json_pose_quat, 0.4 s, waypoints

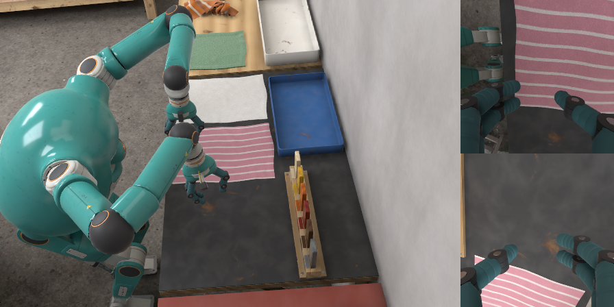R 458 -218 135, 18 0 -98, -95 -24 -18, 47, tips 0 -32 145, 12 31 147, -12 31 147. L 379 28 118, -2 -1 -100, 100 -1 -2, 41, tips 0 30 145, 12 -28 146, -12 -28 146. Base. Camera 557 -1050 1201, -3 67 -74, 100 -5 -8
{"right": {"position": [0.458, -0.218, 0.135], "rotation": [0.056, -0.784, 0.614, -0.074], "gripper": 0.047, "thumb": [0.000, -0.032, 0.145], "index": [0.012, 0.031, 0.147], "middle": [-0.012, 0.031, 0.147]}, "left": {"position": [0.379, 0.028, 0.118], "rotation": [0.004, -0.711, -0.703, 0.013], "gripper": 0.041, "thumb": [0.000, 0.030, 0.145], "index": [0.012, -0.028, 0.146], "middle": [-0.012, -0.028, 0.146]}, "base": [0.000, 0.000, 0.000]}

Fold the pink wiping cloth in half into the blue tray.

{"right": {"position": [0.386, -0.200, 0.126], "rotation": [-0.005, -0.701, 0.713, 0.002]}, "left": {"position": [0.379, 0.027, 0.118], "rotation": [0.001, -0.711, -0.703, 0.012], "gripper": 0.048, "thumb": [0.000, 0.033, 0.146], "index": [0.012, -0.032, 0.146], "middle": [-0.012, -0.032, 0.146]}}
